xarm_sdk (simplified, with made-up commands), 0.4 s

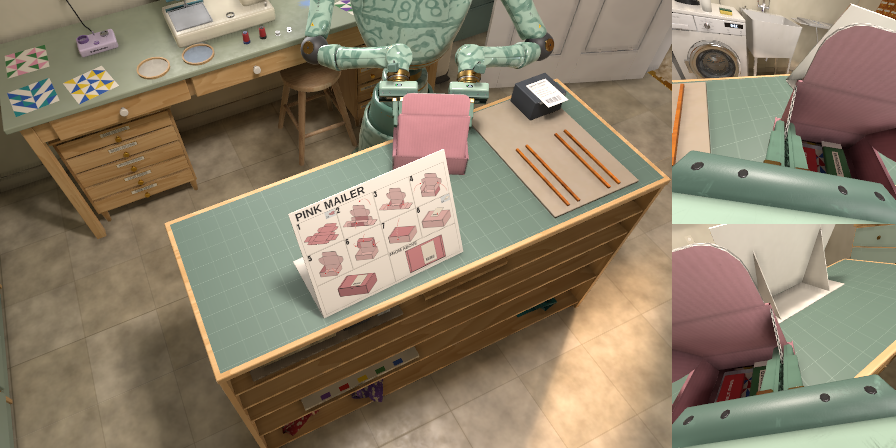R 499 59 134, 88 19 -42, 22 -98 1, 2. L 464 254 135, 90 14 -42, 15 -99 -1, 2. Base. Camera 1644 225 1220, -56 -18 -81, -26 96 -4
right.set_servo_cartesian([499.4, 58.7, 133.6, 178.2, -64.9, 14.3])
right.set_gripper_position(18)
left.set_servo_cartesian([464.2, 254.3, 135.5, -179.1, -65.0, 7.7])
left.set_gripper_position(18)
base.move(0.0, 0.0, 0.0)

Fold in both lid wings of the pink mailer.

right.set_servo_cartesian([487.2, 55.9, 112.9, 171.2, -79.6, 20.9])
right.set_gripper_position(141)
left.set_servo_cartesian([451.3, 252.4, 114.2, -174.4, -79.4, 3.1])
left.set_gripper_position(1)
base.move(-0.1, -0.1, 0.0)
